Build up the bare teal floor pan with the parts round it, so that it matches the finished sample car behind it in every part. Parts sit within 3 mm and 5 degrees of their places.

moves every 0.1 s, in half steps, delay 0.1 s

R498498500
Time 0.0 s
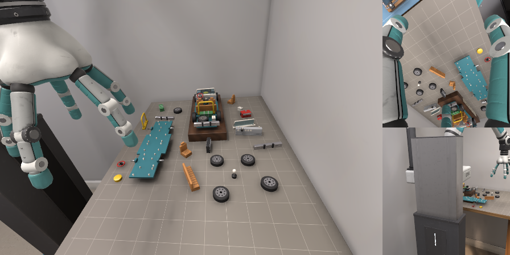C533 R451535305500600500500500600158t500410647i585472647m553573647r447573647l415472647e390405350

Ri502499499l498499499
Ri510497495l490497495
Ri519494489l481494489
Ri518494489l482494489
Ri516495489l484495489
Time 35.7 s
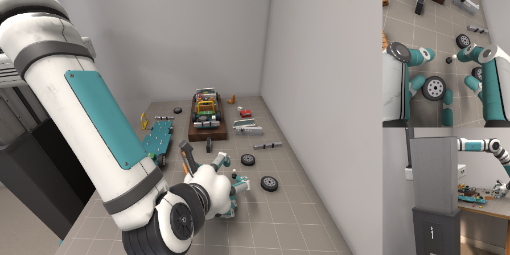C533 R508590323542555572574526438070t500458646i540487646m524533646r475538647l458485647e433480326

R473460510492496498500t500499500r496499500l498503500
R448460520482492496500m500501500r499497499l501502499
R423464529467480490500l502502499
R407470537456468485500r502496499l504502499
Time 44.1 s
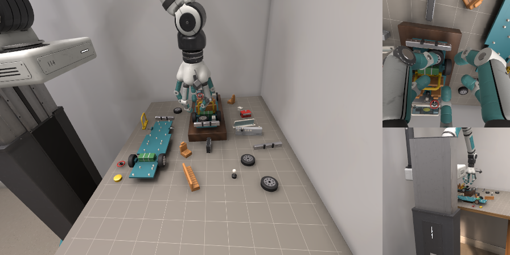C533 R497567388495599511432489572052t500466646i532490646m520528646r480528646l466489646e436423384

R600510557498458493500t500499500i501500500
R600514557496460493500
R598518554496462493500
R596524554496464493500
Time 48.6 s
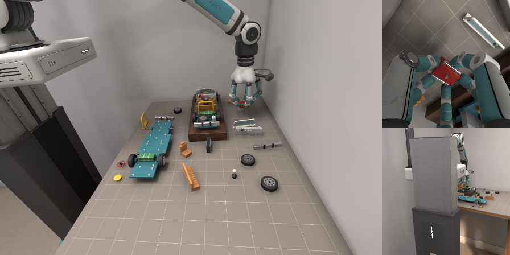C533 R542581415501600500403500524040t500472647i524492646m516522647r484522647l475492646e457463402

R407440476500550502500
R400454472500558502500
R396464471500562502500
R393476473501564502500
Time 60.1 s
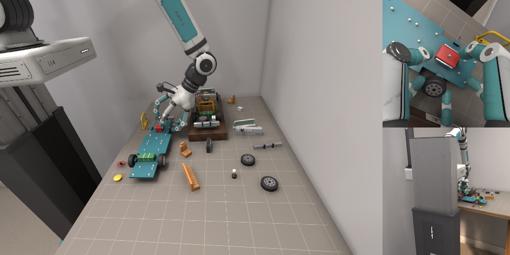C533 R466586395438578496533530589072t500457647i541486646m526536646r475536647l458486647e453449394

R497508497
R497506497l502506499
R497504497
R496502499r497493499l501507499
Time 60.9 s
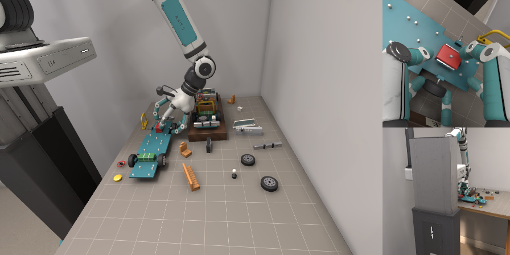C533 R465588395438578496533530589072t500457647i541486646m526536646r474536647l458486646e453450394

R486498499
R492498498
Rr498492499
hold
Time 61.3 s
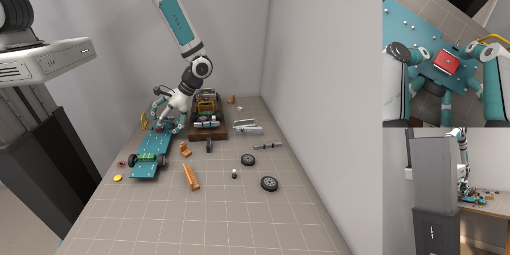C533 R463588395438578496533530589072t500457647i541486646m526536646r474536647l457486647e453449394

Rl504507499
Rt500497500i503499500m502502500r497494499l501506499
R494498499
R492498498r497495499
R492498500t500497500i503499500m502503500r496496499l499505499
R490498500
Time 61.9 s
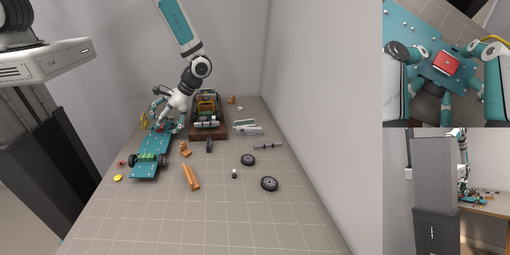C533 R463587395438578496533530589077t500454647i544485647m527537646r472537647l455487647e453449394

R490496500t500495499i505499500m503504500r496499499l497503499
R492496498r497499499l498502499
R494494499r498499499l499501500
R497486497t500499500r499499499
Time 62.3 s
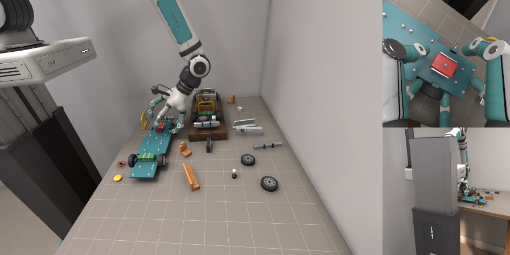C533 R462587395438578496533530589086t500449646i548484646m530541646r467539646l451488646e452448394

R499476498r500499500l500500501
R507466489500504498500r501499500l501499500
R520458476499508496500r502499500l501497500
R538462454500514490500t500503500i497501500m498497500r504499501l504498500
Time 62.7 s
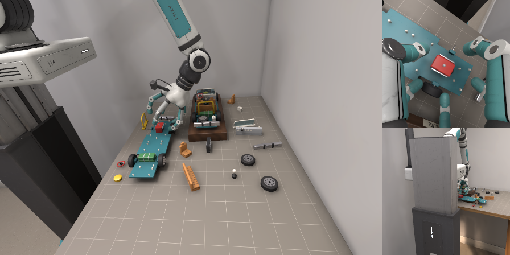C533 R463581394439579498535530589087t500448646i549484646m530541646r468540646l451487647e451444393

R555472433500518482500t500507500i493502500m496494500r505497501l507500500
R567480419500520475500t500510500i490503500m494492500r506494501l510502500
R571488416498520473500t500511500i489503500m493491500r507492500l511503500
R571492418496518472500t500511500i489504500m493491500r507491500l511503500
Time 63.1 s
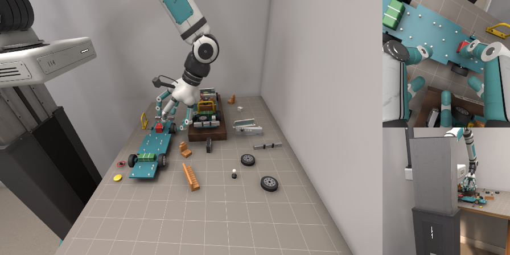C533 R476576379451587505551524583072t500456646i542486647m526536647r473536647l458487647e448439383

R571496418496516472500t500511500i489504500m493490500r507491500l511504500
R569498418494514472500t500511500i489504500m493490500r507491500l511504500
R569502418492512471500t500511500i488504500m493490500r507490500l512504500
R568506420492512473500t500511500i488504500m493490500r507490500l512503500
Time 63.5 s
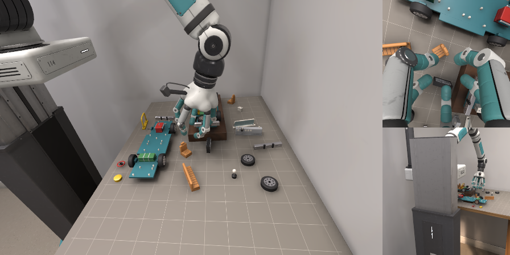C533 R492576362470595507564514576045t500470646i529491647m518525647r481526647l471491647e446439373

R568510420492512473500t500502499i496501498m497496498r503496498l505501498
R568516422492510473500t500510496i486504493m491488493r509488493l514504493
R565522425491510475500t500502500i498501500m499498500r502498500l502501500
R558528436493508478500i499500502m500500502
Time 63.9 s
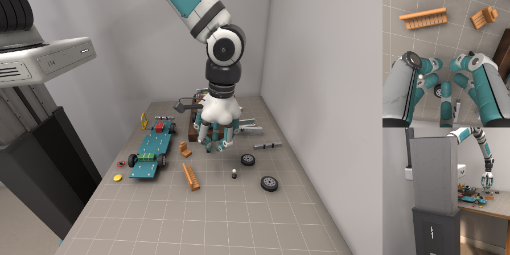C533 R508579344489599503572505569022t500480644i517494643m510514643r489515643l483494643e446443365

R546536447494506484500t500498501i503499502m502503502r498502502l497499502
R529540464496504491500t500509496i488504494m493490494r507490494l512504494
R514538483498502493500t500500501i500500501m500500501r500500501l500500501
R505526495t500501500i497501499m498498499r502498499l503501499
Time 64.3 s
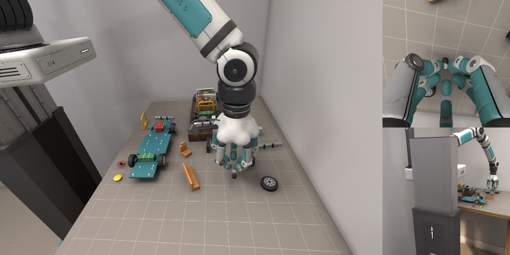C533 R517587334499600500575501566015t500483644i514496643m509512643r491512643l487496643e449453359

R500512500t500505498i492502496m495494496r505493496l507502496
Rt500498501i504499502m502503502r498503502l496499502
Rt500497502i506498503m504505503l494498503
hold
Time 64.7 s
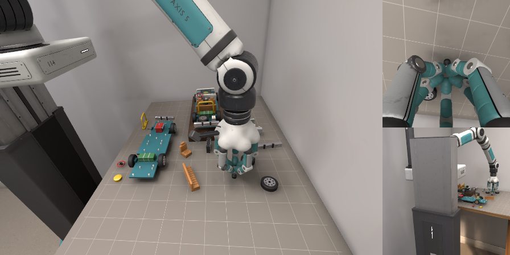C533 R518590333500600500575500566014t500483645i513496644m508511644r492512644l487496644e450455359

hold
R498498501
R497498503
hold
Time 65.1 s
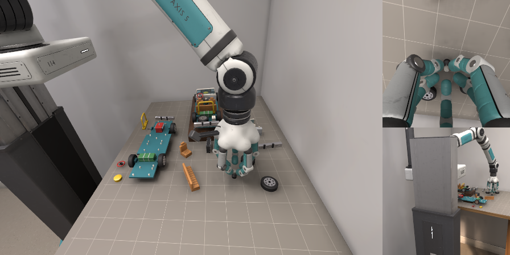C533 R518590333500600500575500566024t500480647i519494646m512516646r488516647l482494646e450455359

hold
hold
R498504500
R498512500
R498518500
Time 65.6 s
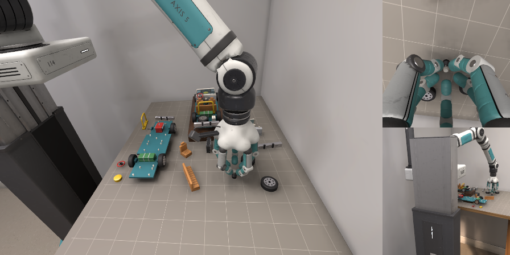C533 R518591334500600500575500566024t500480647i519494646m512516646r488516647l481494646e450456359

R498520500t500502500i499501500m499499500r501498500l501501500
R498514500t500505500i496502500m497496500r503496500l504502500
Rt500505500
Rt500505500i495501500m497496500r503495500l505501500
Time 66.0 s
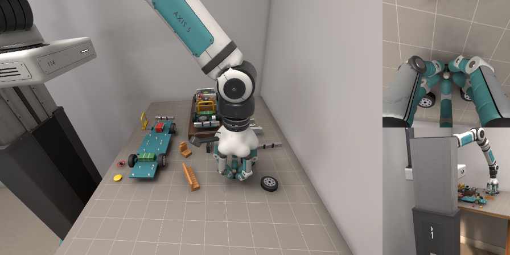C533 R518595334500600500575500566019t500483647i517495647m510514647r490514647l483495647e451459359

Rt500505500i495501500m497496500r503495500l505501500
Rt500503500i497501500r502498500l503501500
Rt500504498i494502497m497495497r504495497l505502497
Rt500501500i498501500m499499500r501499500l502501500
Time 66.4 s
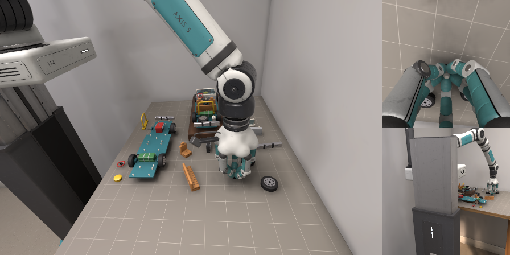C533 R518595334500600500575500566009t500488647i513496647m508511647r492510647l487496647e451459359

Rt500503499i497501498m498497498r503496498l503501498
Rt500504498i495501498m497496498r504495497l505502498
Ri495502497
Ri495502497m497495497r503494496
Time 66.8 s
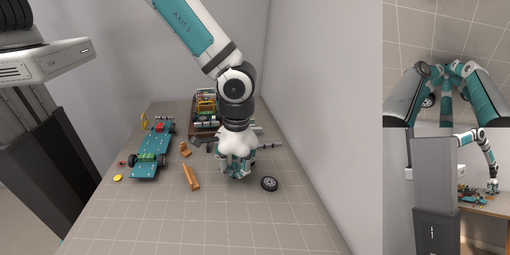C533 R518595334500600500575500566007t500489647i511496646m507510646r494509647l489496646e451459359

R498496501
R498482501i496501498m497496498r503496498
R495468503500498500500
R478458513500496500500
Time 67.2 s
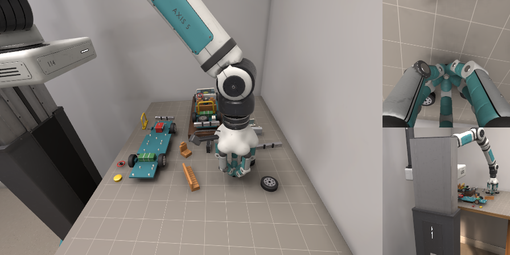C533 R518592334500600500575500566006t500489646i511496646m507509646r493509647l490497646e450458359

R458454529500494500500r503495497l504501498
R435458548500492500500
R418466561500488502500
R408474566500484502500
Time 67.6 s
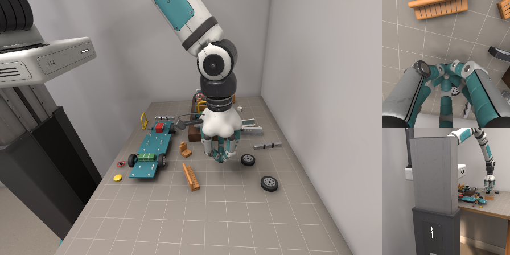C533 R507584342500600500571500570006t500489646i511496646m507509647r494509647l490496646e446444362

R406482568502484500500
R404488568502482500500
R406492566500482502500
R406496566500482502500
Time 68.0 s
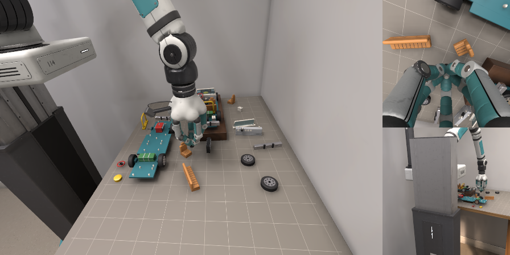C533 R487580356500600500561500579006t500489646i511496646m507509647r493509647l490496646e439430369

R406498568502480500500
R409500565502478500500
R414504560500480500500
R426506550500482502500
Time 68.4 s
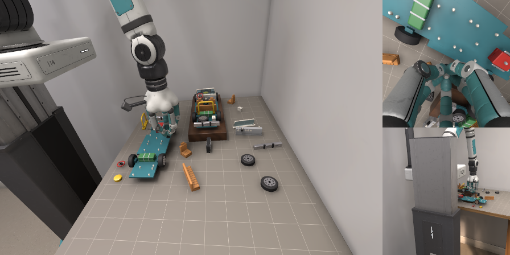C533 R467580371500600500549500587006t500489646i511496646m507509647r493509647l490496646e434422376

R441508541501486502500
R461516526502490500500
R479522511
R491514504
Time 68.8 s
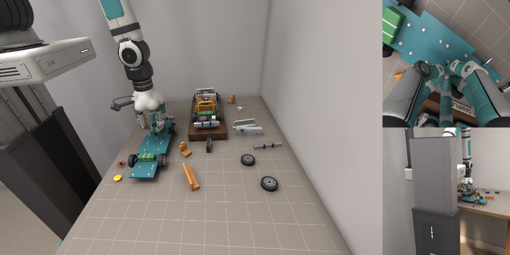C533 R456584379500600500540500592006t500489646i511496646m507509647r493509647l490496646e434421381

hold
hold
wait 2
R499500498
R499500496
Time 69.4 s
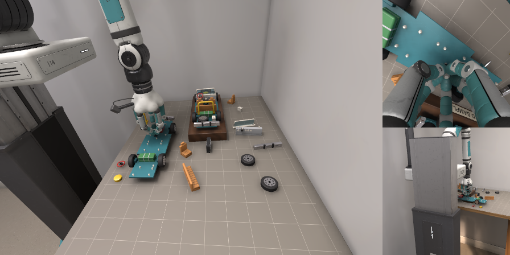C533 R456585379500600500540500592006t500489646i511496646m507509647r493509647l490496646e435422381

hold
hold
hold
R498502500
R498504500
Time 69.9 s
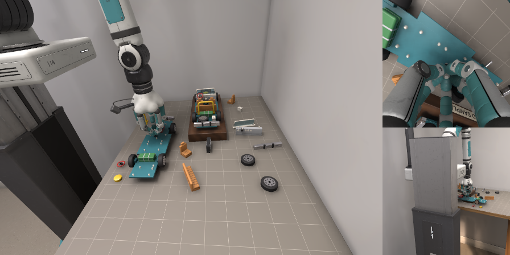C533 R456585379500600500540500592006t500489646i511496646m507509647r493509647l490496646e435423381

R500506500
R500508500
R498510500
R499508498
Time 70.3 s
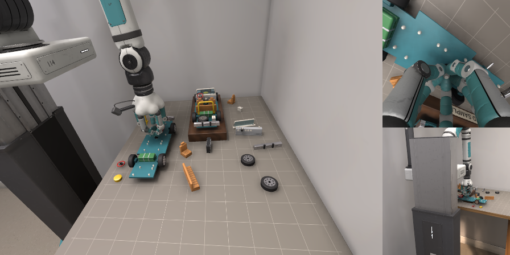C533 R456587379500600500540500592006t500489646i511496646m507509647r493509647l490496646e436424381

R499504498
Rt500503499i497502498m498496498l505502497
R498500500
hold
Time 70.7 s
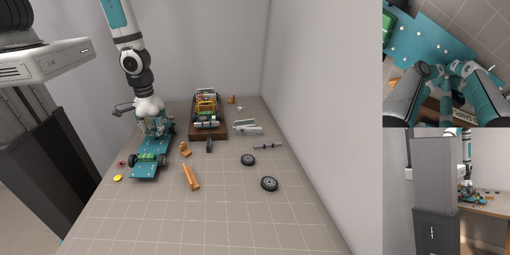C533 R456588379500600500540500592006t500489647i511496646m507509647r494509647l490496646e437425381

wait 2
Rt500501499i498501499m499498499r501498499l502501499
Rt500500499i499500500m499500500r500500501l500500501
Rt500499500i501500500m500501500r500501500l499500500
Ri501500500m501501500r500501500
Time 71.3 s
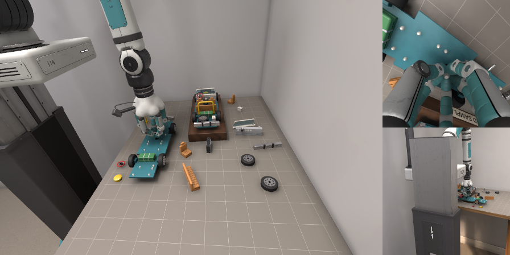C533 R456588379500600500540500592009t500488647i512496647m507510647r493510647l489496647e438425381

Rt500499500i501500500r499501499l499500499
Rt500499500i502500500m501501500
Rt500495500i505498500m503504500r497504500l495498500
Rt500494500i505498500m503505500r496505500l494498501
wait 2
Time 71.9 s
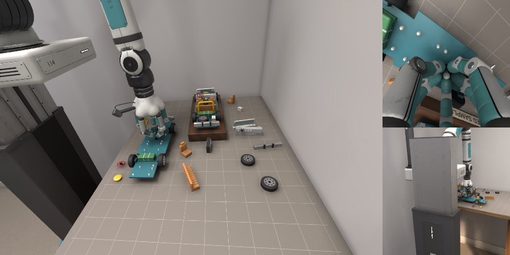C533 R456588379500600500540500592018t500482647i517495646m510514647r490514647l484494646e438425381

hold
hold
R498496500
R498494500
R499488498
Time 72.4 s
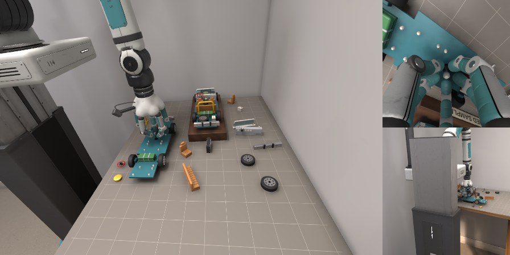C533 R456588379500600500540500592022t500481647i518494647m511515647r489515647l482494647e437425381

R499476498
R503462505500498500500t500497500i503499500m502502500r498502500l497500500
R513448513500496500500t500494500i506498500m504505500r497505500l494499500
R531440526500494500500
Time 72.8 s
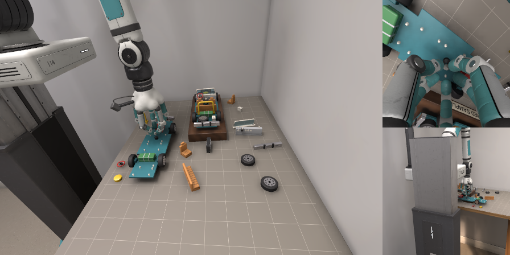C533 R457582380500600500539500592024t500479647i519494647m512516647r488516647l481494647e434421382

R553440544500492500500m502503500r498503500
R569448557500492500500l498499500
R575460563502492500500
R579470566502494500500
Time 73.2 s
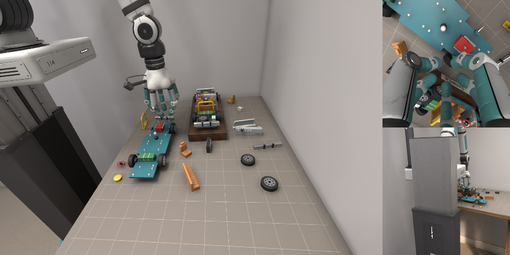C533 R469570390500600499534501594033t500475647i524492647m515520647r486520647l477493647e427415388

R581476567
R581482567
R581486567
R580492568
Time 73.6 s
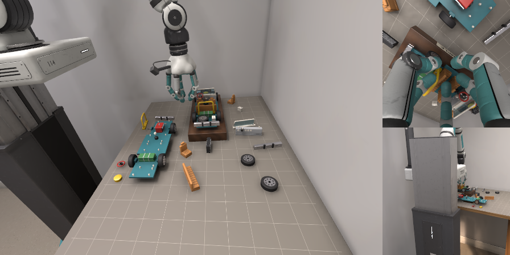C533 R487565405499600500532501595033t500475647i524492647m515520647r486520647l476492647e430417396

R580496568
R581500567
R581502567500504498500
R581506567500506498500
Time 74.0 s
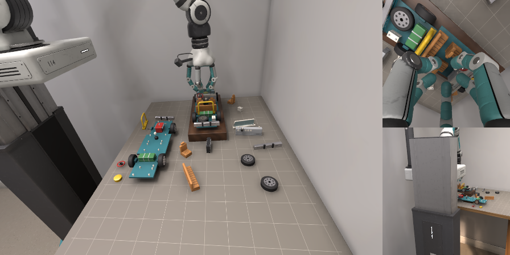C533 R505565420499600500533501594033t500475647i524492647m515520647r486520647l476492647e437426403

R581510567502504499500
R579518564502504499500
R579524564500506498500
R575530563500506498500
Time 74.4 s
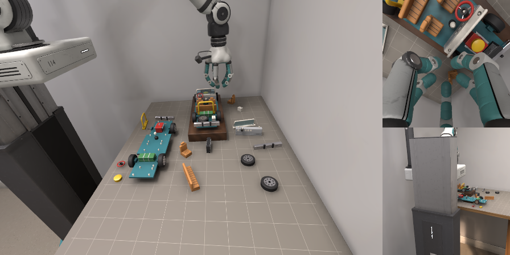C533 R523568435499600500537500593033t500475647i524492647m515520647r486520647l476492647e446440410

R570538560500506498500
R558546549
R543550535
R526548521
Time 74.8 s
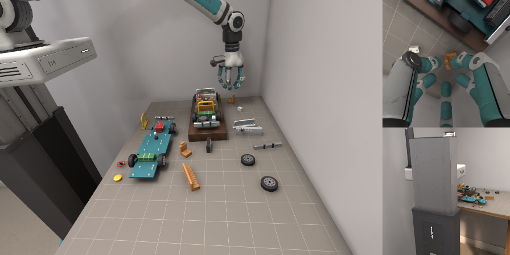C533 R538578447499600499540501592033t500475647i524492647m515520647r486520647l476492647e453463417

R513542507
R504528501
hold
hold
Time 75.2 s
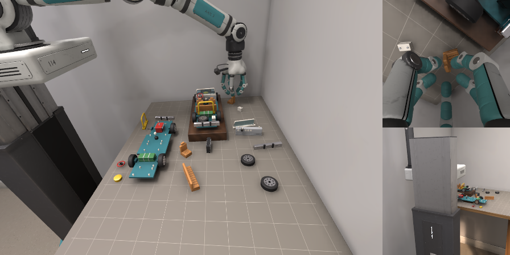C533 R541586449500600499540501592033t500475647i524492647m515520647r486520647l476492647e454477418

R497498497
hold
R499500498
R499506496
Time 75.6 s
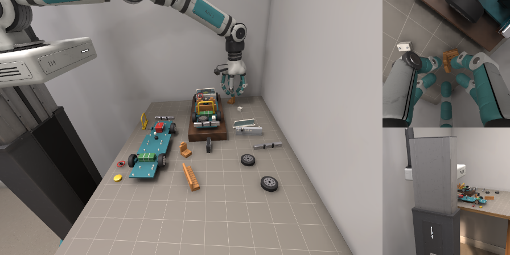C533 R541586449500600500540500592033t500475647i524492647m515520647r486520647l476492647e454477418

R498514493502498500500
R497518495
R499516498
R498516500
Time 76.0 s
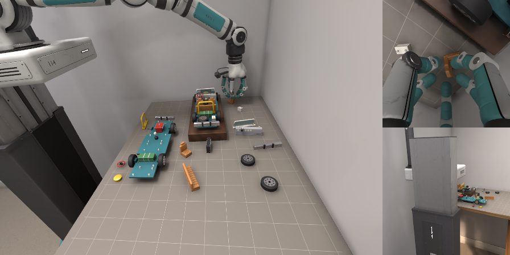C533 R541589449500600500539500592033t500475647i524492647m515520647r486520647l476492647e455480418

R496514499t500504500i497501500m498497500r502497500l504501500
Rt500506500i495502500m497496500r503496500l505502500
Rm497496500r503496500l505502500
Rt500505500i495502500m497496500r503495500l505502500
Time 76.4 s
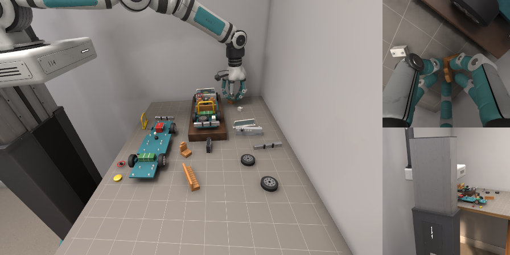C533 R541592449500600500539500592027t500479647i521493647m513517647r487517647l480493647e455483418

Rt500503499i497501499m498497499r502497499l504501499
Rt500503499i496501498m497496498r503496498l505501498
Rt500504499i495501498m497496498r503496498l505501498
hold
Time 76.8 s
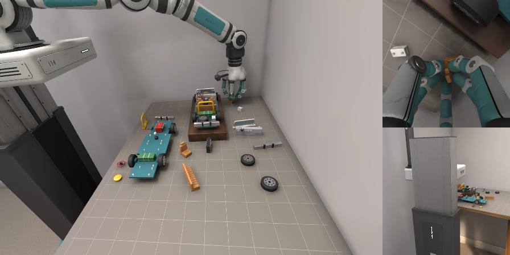C533 R541592449500600500539500592020t500482647i518494646m511515647r489514647l485495646e455483418

R497490497t500504498i497501499l502501499
R497476497t500503498
R495456495r504497498
R492438490500502500500
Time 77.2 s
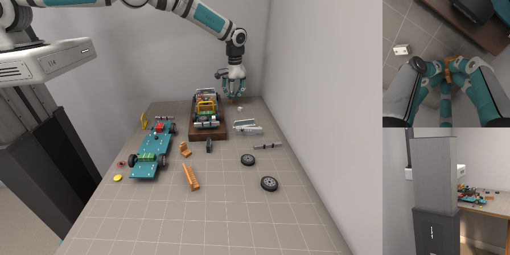C533 R541589449500600500539500592019t500483647i517495646m510514647r489514647l487496645e455481418

R482420481500504500500
R467408467500506500500
R452410452500510500500
R441420439500514502500i496499499r504498498
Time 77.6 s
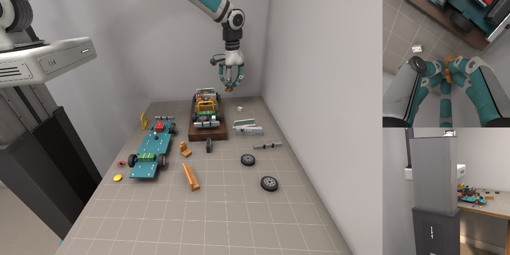C533 R536572444501600501542499591019t500483647i517495646m511514647r489514647l487496645e452461416

R432434430500518502500
R427446427500520502500
R422458422500520502500
R421466419500522502500
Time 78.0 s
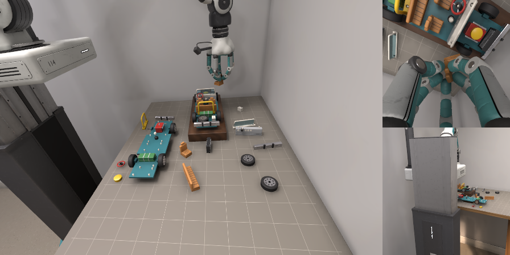C533 R521559429500600501554499584019t500482647i517494647m511514647r489514647l487496645e444436408

R421474417500524502500
R421482417500524502500
R419490417500526502500
R417494417500528502500
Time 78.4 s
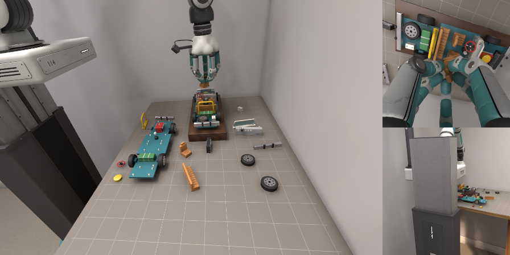C533 R504554411500600501568499573019t500482647i517494647m511514647r489514647l487496645e433421400

R417500418500528500500
R419508419500528500500m497499498
R419514417498530501500
R421520419498532501500
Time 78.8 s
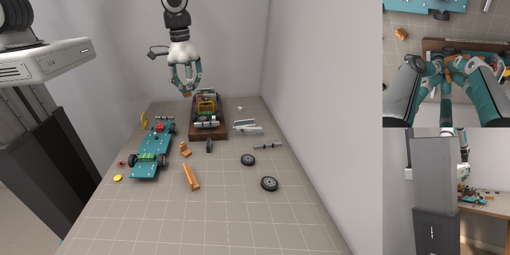C533 R486555394501600501582499557019t500482647i517494647m511514646r489514647l487496645e424413391

R422530422500532502500
R424540422500532500500
R430552430500530500500
R438562440498528501500
